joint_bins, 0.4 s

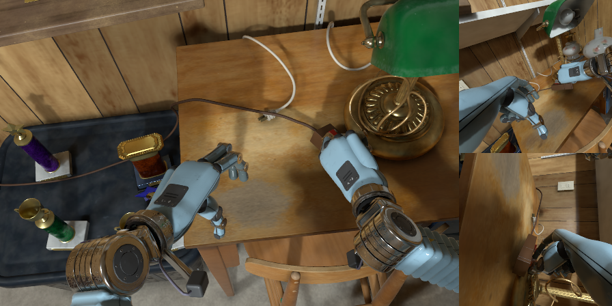R joints 10 15 -16 124 -44 -91 0, 467 -309 54, -17 -74 -65, 97 -23 0, 0, tips 16 72 127, 18 105 127, 7 68 69, -10 64 58, -22 62 51. L joints 74 44 -58 83 109 -51 -21, 560 -61 154, -27 -14 -95, -37 93 -3, 80, tips 16 -41 127, 25 -137 128, 6 -138 128, -9 -63 71, -20 -61 63. Torso joints 313. Camera 366 89 794, 34 -30 -89, -76 -64 -8

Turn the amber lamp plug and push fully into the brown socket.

131 130 108 106 92 123 127 0 128 130 127 128 125 127 128 129 126 128 128 128 128 128 128 128 128 128 128 128 128 128 189 128 128 128 128 128 128 128 128 128 128 128 128 128 128 128 128
